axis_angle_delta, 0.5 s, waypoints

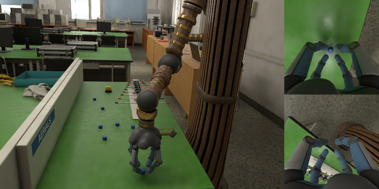R 123 -480 164, 0 0 -100, -13 99 0, 39, tips 0 -29 179, 29 0 179, 0 29 179, -29 0 179. L 332 716 37, 0 -1 -100, -80 60 -1, 39, tips 0 30 179, 29 0 179, 0 -29 179, -29 0 179. Base. Camera 339 1572 624, 1 -95 -31, -100 -3 4

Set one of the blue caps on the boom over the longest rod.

right position: 0.0 0.0 0.0; rotation: 0.98 0.20 0.01 0.1; gripper: 3.9; thumb: 0.0 0.0 0.0; index: 0.0 0.0 0.0; middle: 0.0 0.0 0.0; ring: 0.0 0.0 0.0
left position: 0.3 -0.1 0.0; rotation: 0.88 0.27 -0.39 0.1; gripper: 3.9; index: 0.0 0.0 0.0; middle: 0.0 0.0 0.0; ring: -0.1 0.0 0.0
base: 0.0 0.0 0.0
